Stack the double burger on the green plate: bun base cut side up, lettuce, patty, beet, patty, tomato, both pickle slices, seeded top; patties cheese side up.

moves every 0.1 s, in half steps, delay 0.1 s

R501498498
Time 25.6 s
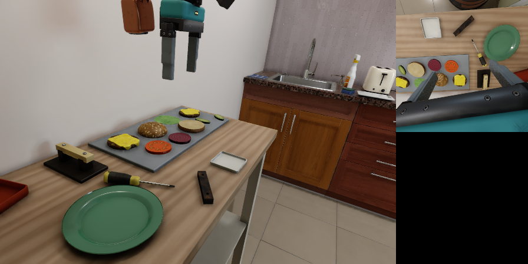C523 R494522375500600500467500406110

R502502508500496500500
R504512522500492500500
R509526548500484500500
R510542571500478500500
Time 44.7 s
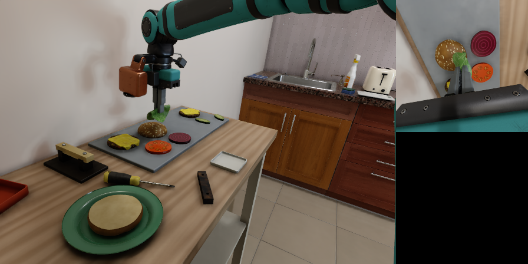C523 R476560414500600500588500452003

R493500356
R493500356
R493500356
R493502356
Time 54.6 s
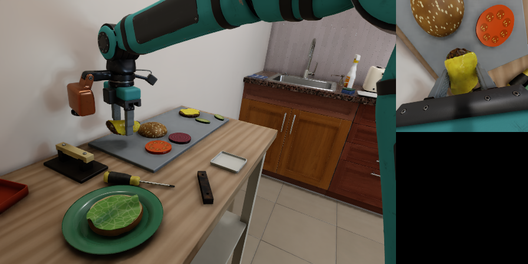C523 R455570405500600500572500431053

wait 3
R499496497
hold
hold
R502480492
R506464485
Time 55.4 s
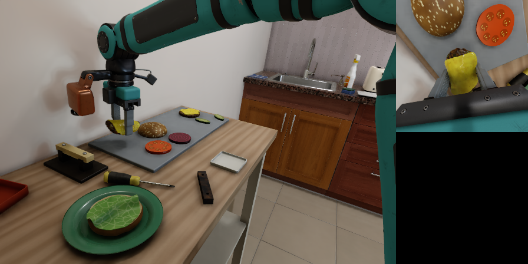C523 R454569404500600500572500431053

R510448464
R517444439
R523450406
R529460382
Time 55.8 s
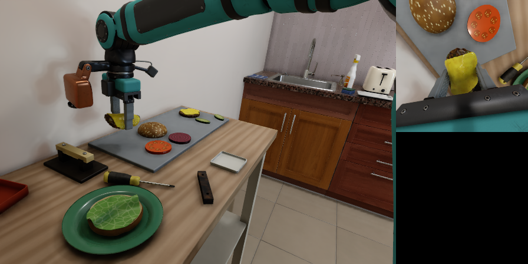C523 R456562397500600500572500431053

R534474364
R536484356
R537492352
R536496351
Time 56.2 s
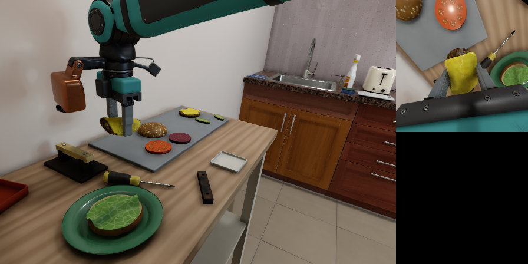C523 R462559375500600500572500431053

R536500351
R536502354
R535508362
R532514375
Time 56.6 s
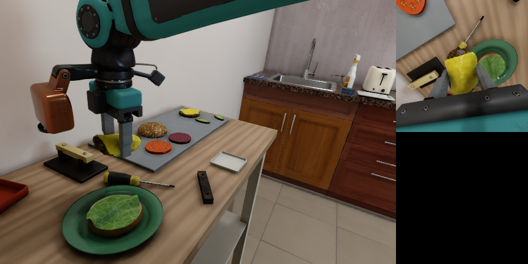C523 R467560352500600501572500431053

R527524394
R523532415
R517540439
R513540459
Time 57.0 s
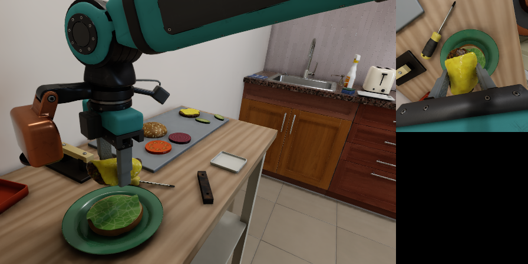C523 R471565337500600500572500431053

R507530479
hold
hold
hold
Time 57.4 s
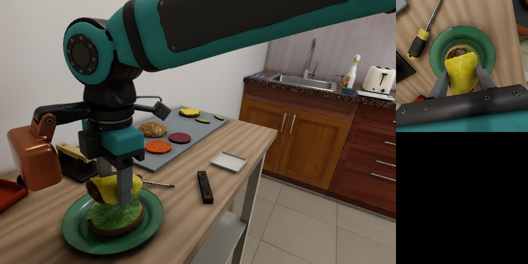C523 R471569334500600500572500431053

R501498498
hold
R501500498
R503508499
R503518499
R502526501
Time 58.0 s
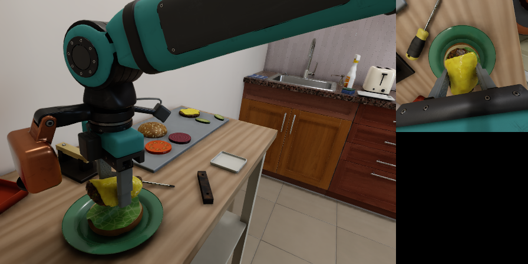C523 R471570334500600500572500431053

R502530501
R502526501
R501520498500500500540
R501512498500500500540
